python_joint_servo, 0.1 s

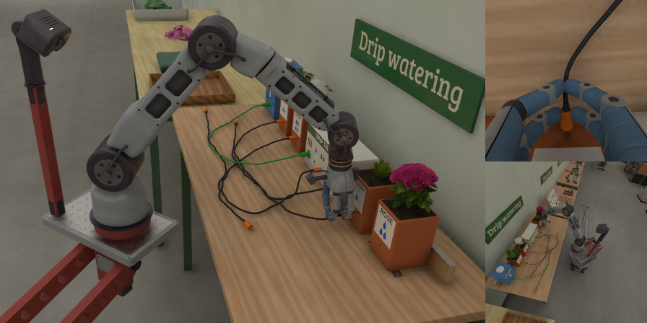R joints 64 32 95 2 48 -110, 578 -535 46, 5 -5 -100, 71 71 0, 0, tips 19 -8 148, 18 5 147, -18 12 146, -18 -12 146. Torso joints 329. Base. Camera -491 -859 777, 76 45 -47, 52 -85 4
arm.servo_j([1.114, 0.566, 1.665, 0.036, 0.843, -1.921])
arm.gripper.move(0.000)
arm.move_thumb(0.019, -0.008, 0.148)
arm.move_index(0.018, 0.005, 0.147)
arm.move_middle(-0.018, 0.012, 0.146)
arm.move_ring(-0.018, -0.012, 0.146)
torso.move(0.329)
base.move(0.000, 0.000, 0.000)

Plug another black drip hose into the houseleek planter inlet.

arm.servo_j([1.111, 0.574, 1.648, 0.036, 0.852, -1.918])
arm.move_thumb(0.019, 0.026, 0.125)
arm.move_index(0.018, -0.039, 0.111)
arm.move_middle(-0.018, -0.030, 0.116)
arm.move_ring(-0.018, 0.030, 0.116)
